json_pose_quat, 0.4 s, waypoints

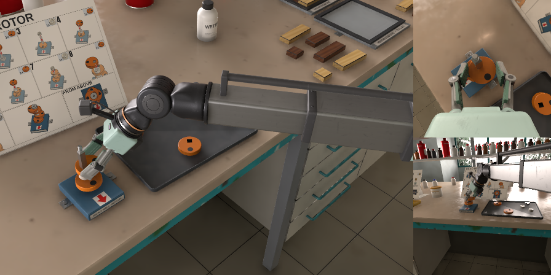R 655 -724 986, 54 -40 -74, -59 -81 0, 57. Base. Camera 994 -50 1746, -53 -50 -69, -72 70 4
{"arm": {"position": [0.655, -0.724, 0.986], "rotation": [0.113, 0.886, -0.289, 0.344], "gripper": 0.057}, "base": [0.000, 0.000, 0.000]}

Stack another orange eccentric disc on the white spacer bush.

{"arm": {"position": [0.655, -0.723, 0.984], "rotation": [0.113, 0.886, -0.290, 0.344], "gripper": 0.072}}
